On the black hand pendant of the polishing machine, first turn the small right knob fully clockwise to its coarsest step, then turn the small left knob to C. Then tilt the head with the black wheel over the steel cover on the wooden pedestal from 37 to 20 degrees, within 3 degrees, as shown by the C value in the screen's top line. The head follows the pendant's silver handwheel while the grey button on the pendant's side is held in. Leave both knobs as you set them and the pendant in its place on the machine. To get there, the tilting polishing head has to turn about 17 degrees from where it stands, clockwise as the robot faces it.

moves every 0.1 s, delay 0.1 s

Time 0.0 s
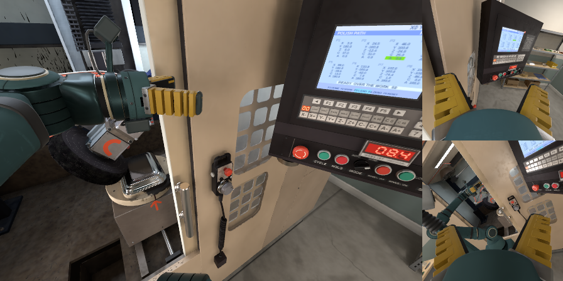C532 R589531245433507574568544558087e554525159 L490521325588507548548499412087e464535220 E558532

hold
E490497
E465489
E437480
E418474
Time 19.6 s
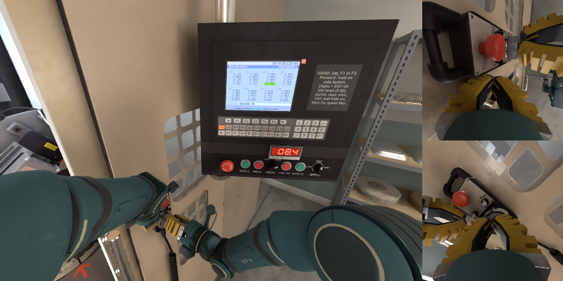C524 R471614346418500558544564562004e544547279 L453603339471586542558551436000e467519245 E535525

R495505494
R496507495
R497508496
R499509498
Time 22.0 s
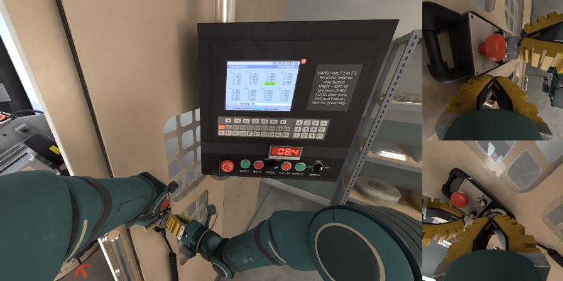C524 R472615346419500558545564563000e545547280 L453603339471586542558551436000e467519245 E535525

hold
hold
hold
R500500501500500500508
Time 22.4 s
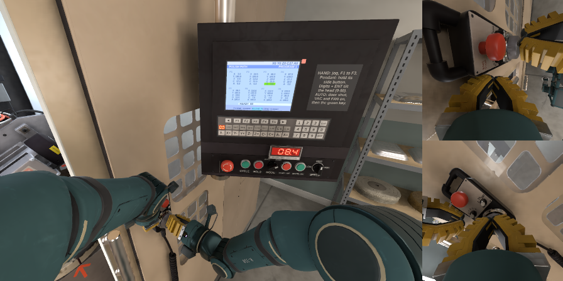C524 R472615346419500558545564563000e545547280 L453603339471586542558551436000e468519245 E535525

hold
hold
hold
hold
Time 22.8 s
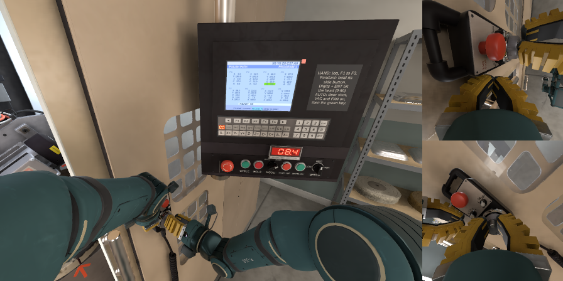C524 R472615346419500558545564563016e545547280 L453603339471586542558551436000e468519245 E535525

R499500501 L501500502500501500500
R499500501499500501491 L502499503500502500500
R499500501 L502499503
hold
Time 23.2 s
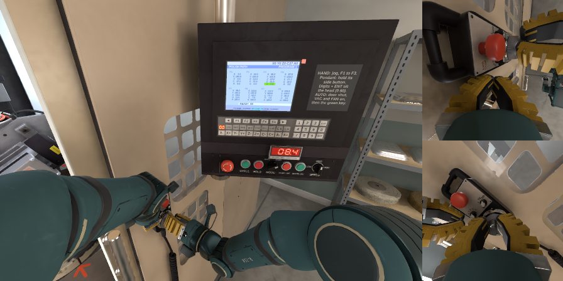C524 R471615347419500558544565562016e545548280 L454603339471586542557551436000e467519245 E535525

hold
hold
hold
hold
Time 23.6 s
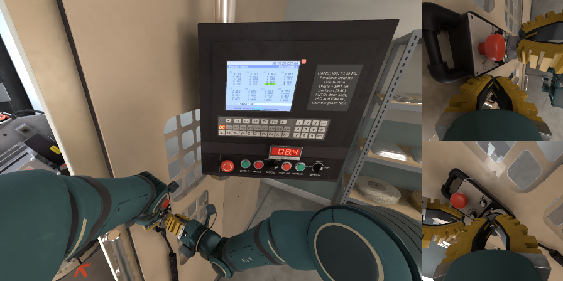C524 R471615347419500558544565562006e545548280 L454603339471586542557551436000e467519245 E535525

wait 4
R501501501
hold
hold
R501500501
R500499500
R499499499
R497499496
R496500495
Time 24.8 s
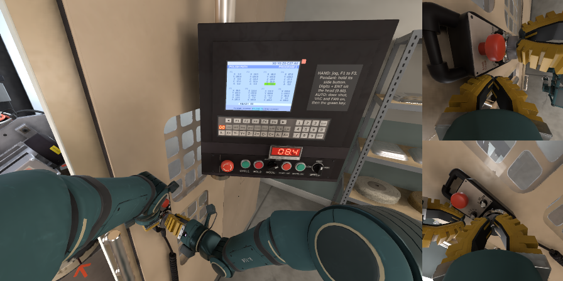C524 R471615346419500558544565562006e545547280 L454603339471586542558551436000e467519245 E535525

R495503493500500500507
R496505493
R497506495
R497508497
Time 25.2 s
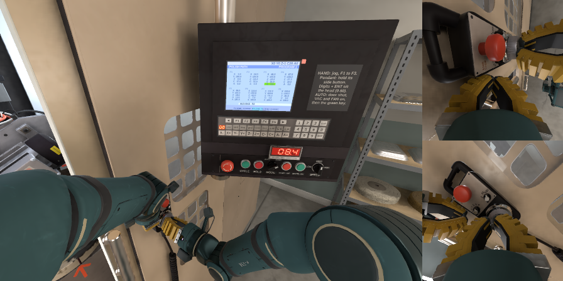C524 R469616343419500558544564562005e544548280 L454603339471586542558551436000e467519245 E535525

R499510499
R501512501
R504512505
R506511508
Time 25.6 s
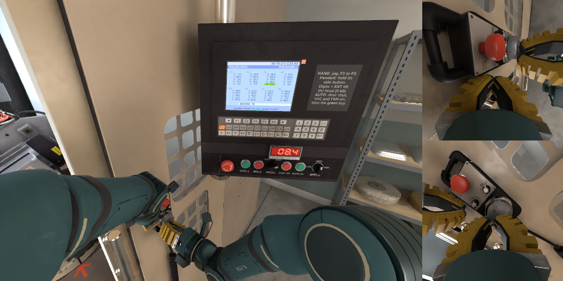C524 R468619342418500558544564563006e543550282 L454603339471586542557551436000e467519246 E535525

R506507509500500500500
R506504509
R506501509
R506499508
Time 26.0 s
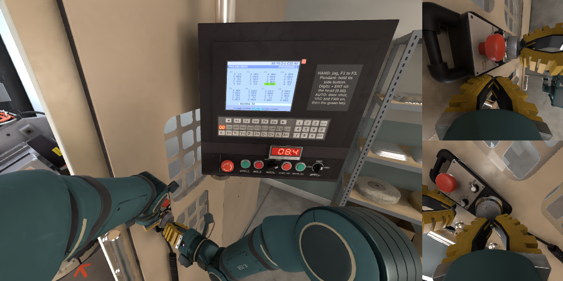C524 R470622345418500558544564562005e544552284 L454603339471586542557551436000e467519245 E535525

R505498506
R503498504
hold
hold
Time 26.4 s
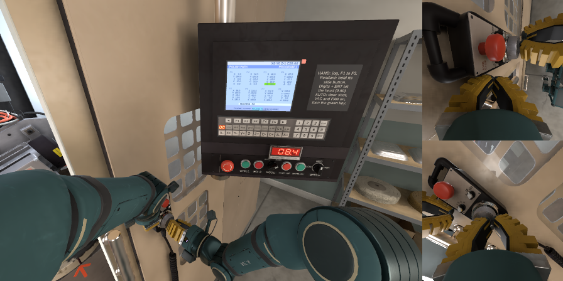C524 R472621347418500558544564563005e545552284 L454603339471586542557551436000e467519245 E535525

hold
R501500500500500500517 L499499498
R503500499 L498498492
R507500496 L500493488
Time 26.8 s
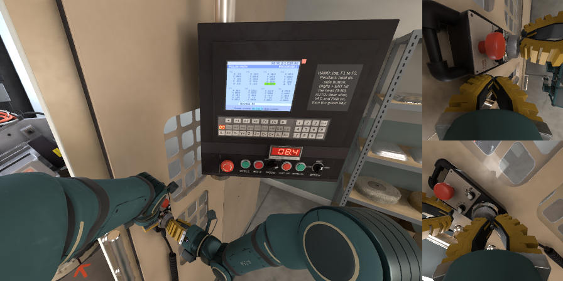C524 R472621347418500558544564562006e545552283 L453603337471586542557551436000e467520242 E535525

R511500492 L503487487
R516500488e508494495 L507479485
R522501486500500500540e511492493 L509472482
R528500482500500500540e517491491 L509469481
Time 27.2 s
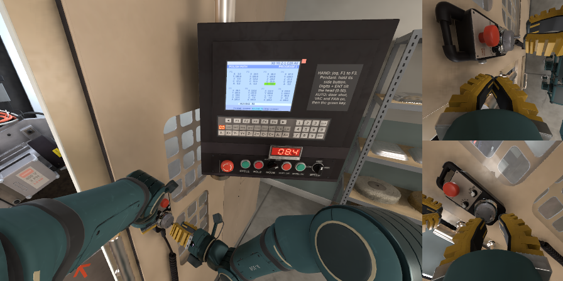C524 R477621343419500558544564562031e547550282 L455596332471586543557551435000e467522234 E535525

R533500479500500500540e521491490 L509468482500500501540
R536500480500500500523e523491489 L509467484500500501540
R535500481e522493489 L509468485499500500540
R529500485e519495491 L507474488499500499540
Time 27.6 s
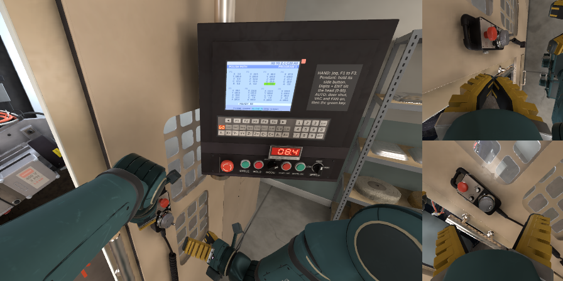C524 R492621334419500558545564562087e556546278 L459582324471585543556552436000e465528221 E535525

R522500489e514497494 L504481492500500500540
R511500495 L502490496500499500540
R503501499 L501497499500499500540
L499500500499500500535
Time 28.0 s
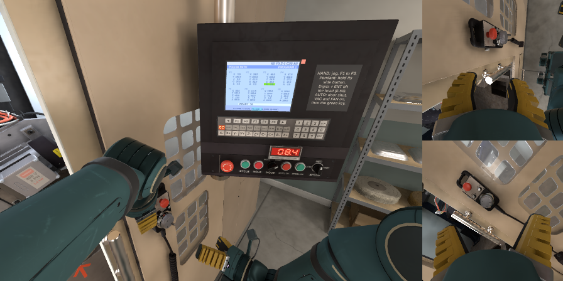C524 R499621330419500558545564562087e562545275 L460575321471586543557551436058e465531216 E535525

hold
L500500500
hold
hold
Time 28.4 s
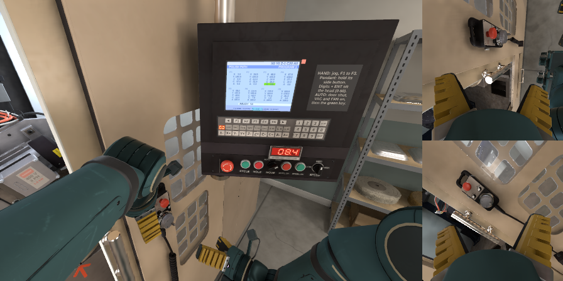C524 R499621330419500558544564562087e562545275 L460575321471586542557551435087e465531216 E535525

hold
hold
hold
hold
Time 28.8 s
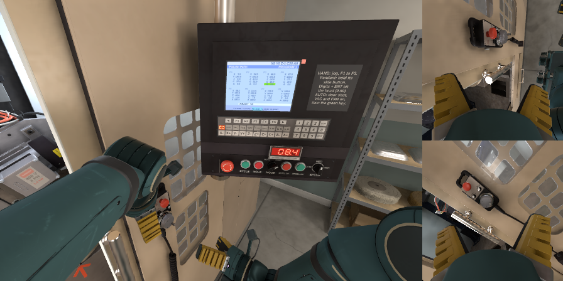C524 R499621331419500558544564562087e562545275 L460575321471586542557551435087e465531216 E535525

hold
hold
hold
hold
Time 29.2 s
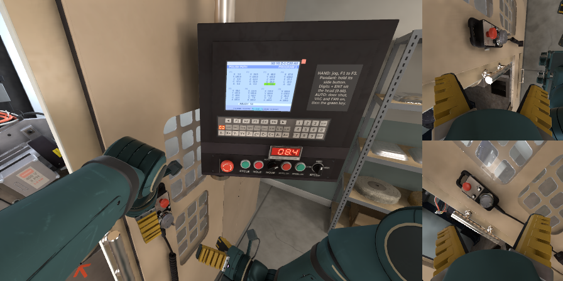C524 R499621330419500558544564562087e562545275 L460575321471586542557551435087e465531216 E535525

done
